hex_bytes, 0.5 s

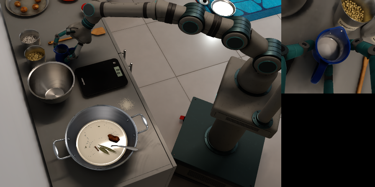R -259 1286 1060, -57 76 -32, -35 13 93, 66, tips 0 -42 179, 38 24 179, -35 22 178. Camera 1347, 7 83 55, 100 -8 0

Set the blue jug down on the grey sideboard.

8538306E48008008007D18007158128E486B81572588181D
